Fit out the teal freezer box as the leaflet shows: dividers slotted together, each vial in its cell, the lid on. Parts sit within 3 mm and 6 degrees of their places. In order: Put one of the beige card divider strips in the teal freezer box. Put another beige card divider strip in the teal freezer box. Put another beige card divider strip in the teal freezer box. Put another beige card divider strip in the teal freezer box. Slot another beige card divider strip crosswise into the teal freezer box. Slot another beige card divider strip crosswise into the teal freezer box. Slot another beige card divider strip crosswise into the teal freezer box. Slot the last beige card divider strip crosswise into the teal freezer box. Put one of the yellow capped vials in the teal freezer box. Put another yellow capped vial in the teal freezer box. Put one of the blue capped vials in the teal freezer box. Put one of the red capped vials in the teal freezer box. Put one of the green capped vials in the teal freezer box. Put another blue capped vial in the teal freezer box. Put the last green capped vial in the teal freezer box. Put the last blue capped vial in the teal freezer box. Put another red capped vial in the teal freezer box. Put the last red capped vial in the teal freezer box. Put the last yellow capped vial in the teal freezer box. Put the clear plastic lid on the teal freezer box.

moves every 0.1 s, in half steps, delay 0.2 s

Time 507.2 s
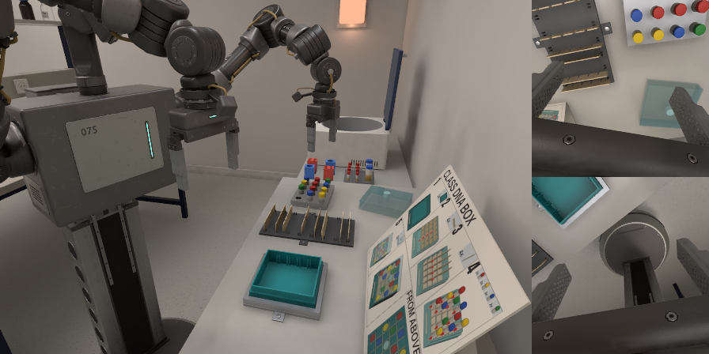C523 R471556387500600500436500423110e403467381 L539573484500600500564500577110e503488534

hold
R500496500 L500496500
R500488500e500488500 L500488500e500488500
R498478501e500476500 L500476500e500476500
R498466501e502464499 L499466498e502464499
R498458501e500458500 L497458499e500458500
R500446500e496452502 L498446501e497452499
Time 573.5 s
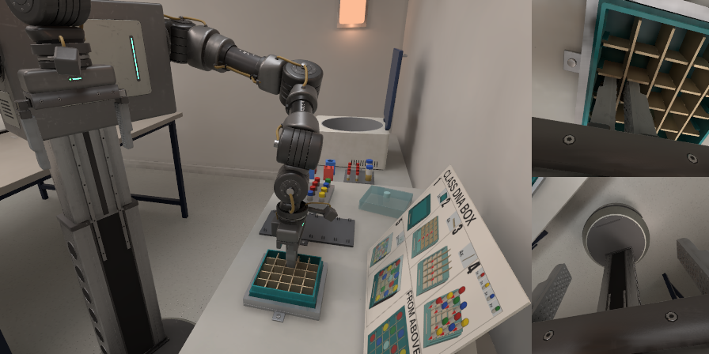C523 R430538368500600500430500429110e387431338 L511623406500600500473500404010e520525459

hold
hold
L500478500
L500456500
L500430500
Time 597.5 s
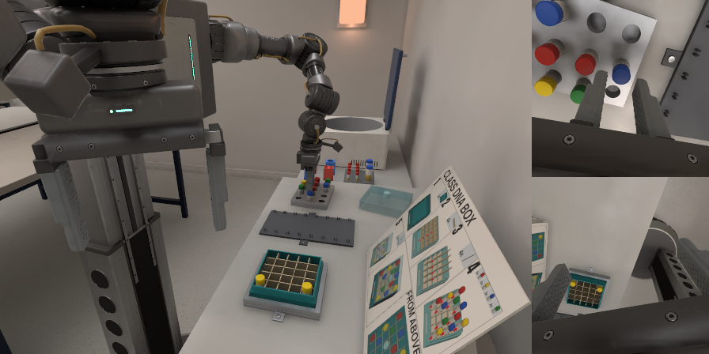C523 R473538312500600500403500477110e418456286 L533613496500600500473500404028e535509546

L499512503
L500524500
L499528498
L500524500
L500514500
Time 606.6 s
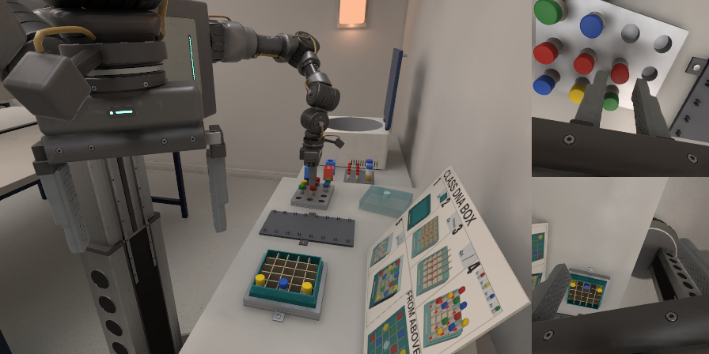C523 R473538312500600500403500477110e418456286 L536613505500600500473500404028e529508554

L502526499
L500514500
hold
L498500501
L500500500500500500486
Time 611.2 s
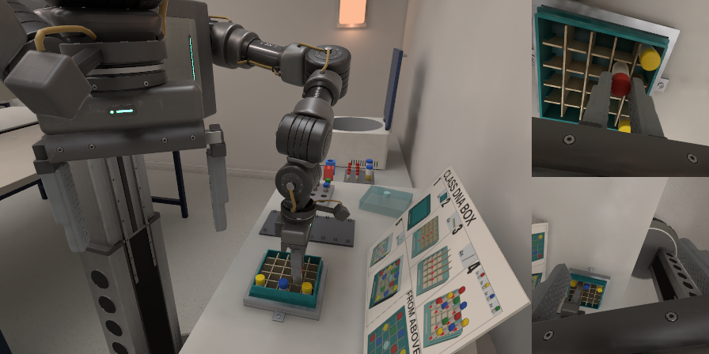C523 R473538312500600500403500477110e418456286 L513613389500600500473500404019e532517439

L501510502
hold
hold
hold
L500504500500500500510
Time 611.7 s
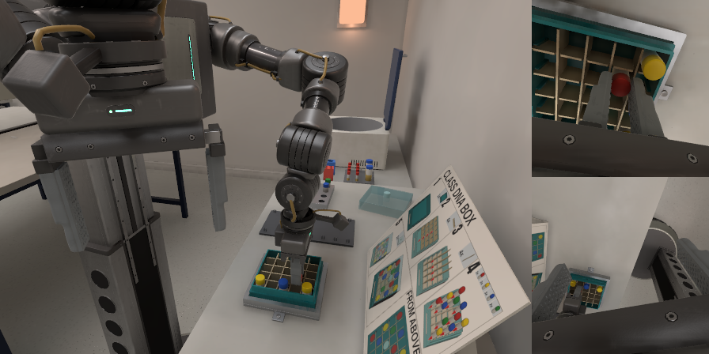C523 R472538312500600500403500477110e418456286 L513618389500600500473500404019e531520439

L500504500500500500509
hold
hold
hold
hold
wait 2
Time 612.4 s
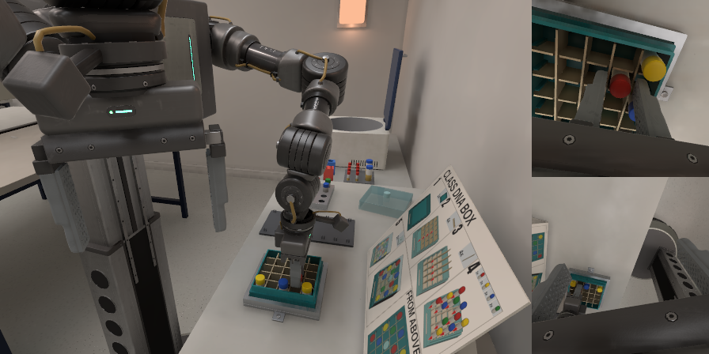C523 R473538312500600500403500477110e418456286 L513618389500600500473500404028e531520439

L501476502
L499458509
L504464542
L508484581e543486562
L515496617e557488595
L519500637
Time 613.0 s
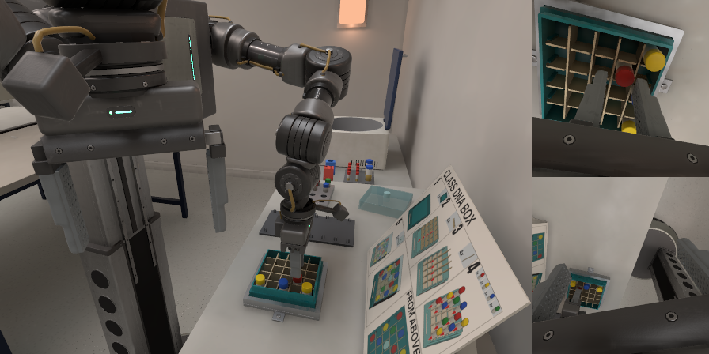C523 R472538312500600500403500477110e418456286 L513612394501600500473500404028e537516446

L517504645
L517504643
L516502641
L517502643e524494635
L517504645e516488641
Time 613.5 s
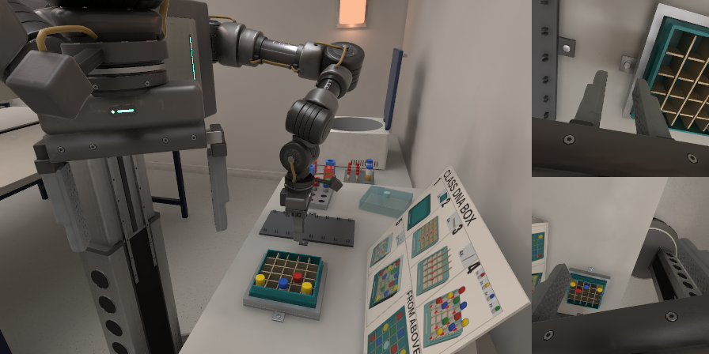C523 R473538312500600500403500477110e418456286 L517612426500600500473500404028e547515470

L517504643
L517502643
L517502645
L517502645
L517502643
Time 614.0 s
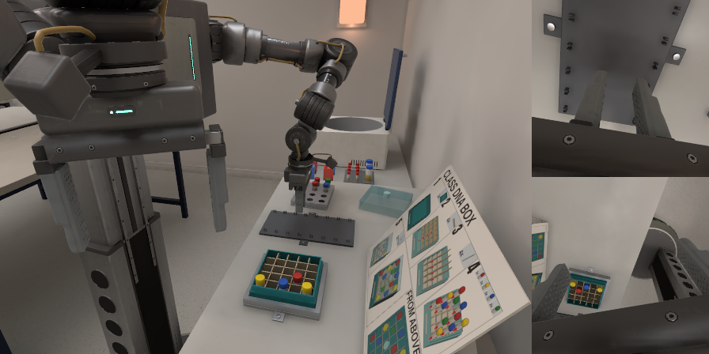C523 R473538312500600500403500477110e418456286 L522613466500600500473500404028e548513516

L514502642
L515502635
L513502609
L508502575
L505500537
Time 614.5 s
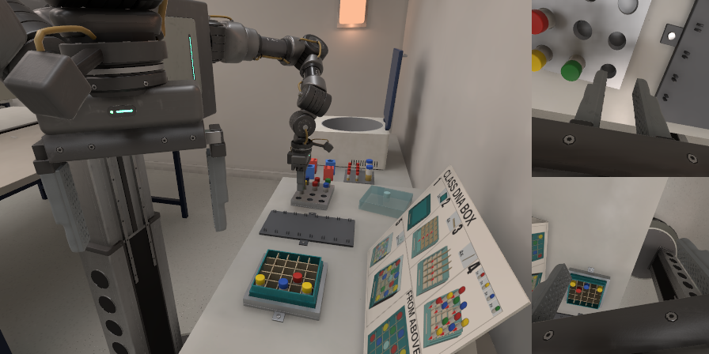C523 R473538312500600500403500477110e418456286 L526613502500600500473500404028e529509554

hold
hold
hold
hold
L501512502
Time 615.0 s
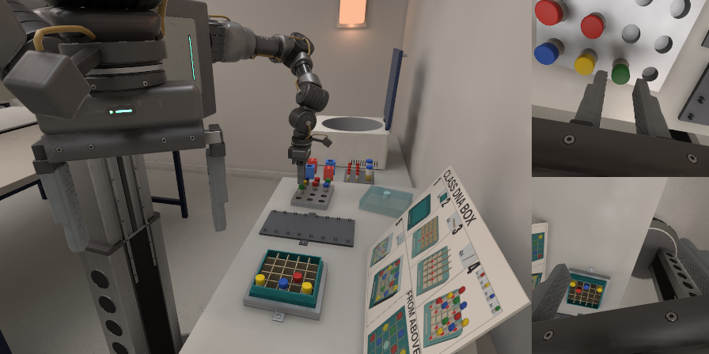C523 R473538312500600500403500477110e418456286 L526613508500600500473500404028e525508559

L500524500
L500530500
L500526500
L500514500
hold
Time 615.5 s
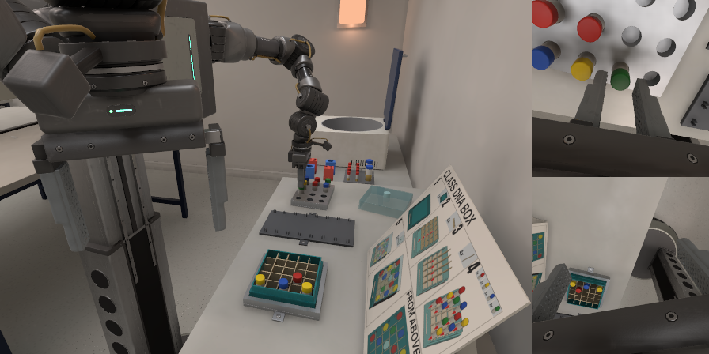C523 R473538312500600500403500477110e418456286 L526617508500600500473500404028e526510558

hold
L500500500500502500486
hold
hold
hold
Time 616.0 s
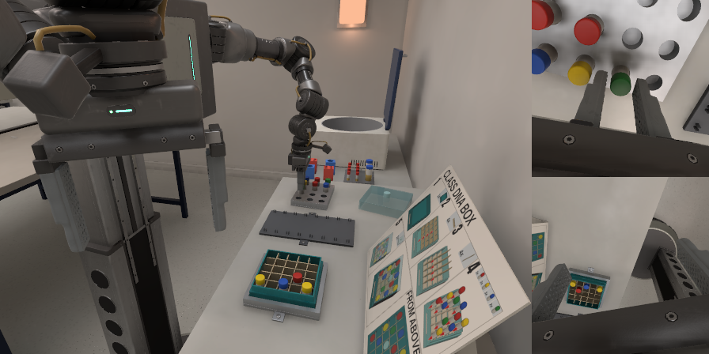C523 R472538312500600500403500477110e418456286 L526619508500600500473500404028e526511557

hold
hold
L500500500500500500494
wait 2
L500470500
L499440498
L497422488
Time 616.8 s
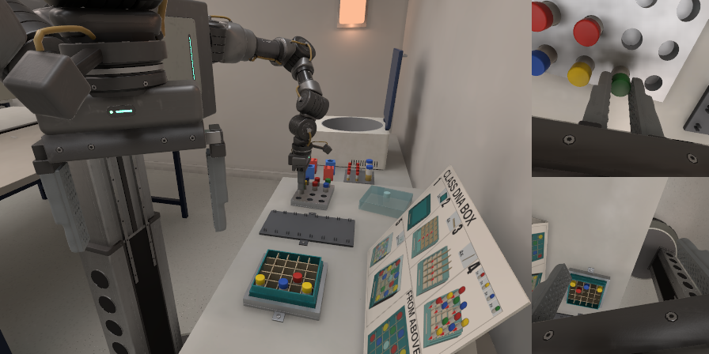C523 R473538312500600500403500477110e418456286 L527619508500600500472500404019e526511558

L491424469
L484450431
L477480395
L472500371
L469502365e587518335
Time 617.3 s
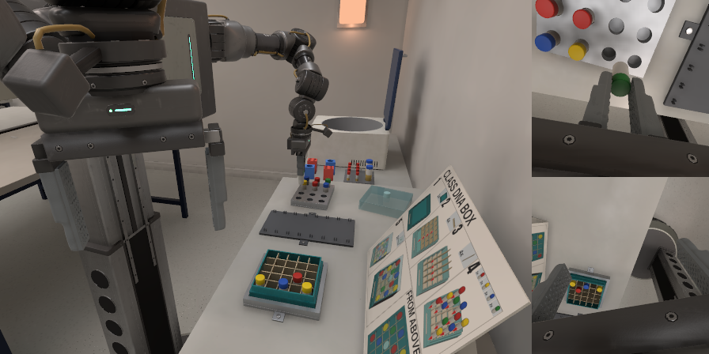C523 R472538313500600500403500477110e418456286 L524603499501600500473500404019e534506548

L468502366e572510326
L469500370
L467500371
L467500371
L470500367498498501500e499504342
